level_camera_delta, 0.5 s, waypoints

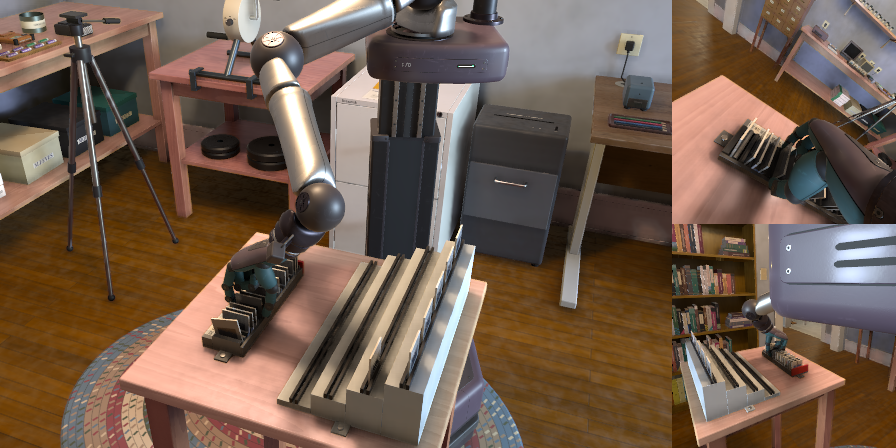R -137 683 875, -5 100 -7, -93 -2 36, 29, tips 14 16 124, 15 77 126, 7 44 65, -10 41 58, -21 41 53. Base. Camera 720, 1 51 86, 100 -2 0

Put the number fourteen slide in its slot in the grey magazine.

R500501500500500500508t500495500i500504500m500500500r500500500l500500500 B500500500
